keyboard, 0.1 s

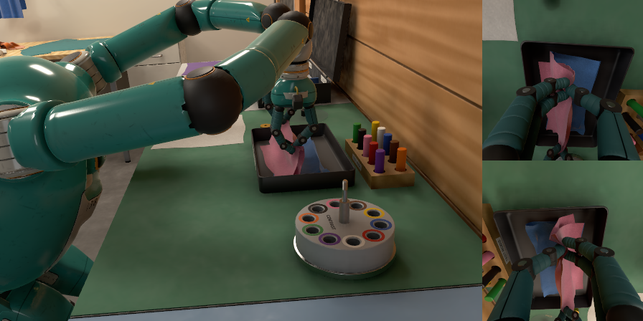R 87 351 861, -1 100 1, -100 -1 -4, 0, tips 0 -5 143, 12 7 145, -12 7 145. L 75 348 1039, 1 100 0, 100 -1 4, 0, tips 0 13 142, 12 2 141, -12 4 144. Base. Camera 433, -3 40 92, 100 7 0

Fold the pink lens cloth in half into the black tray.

R> a5 r3 L> a5 r3
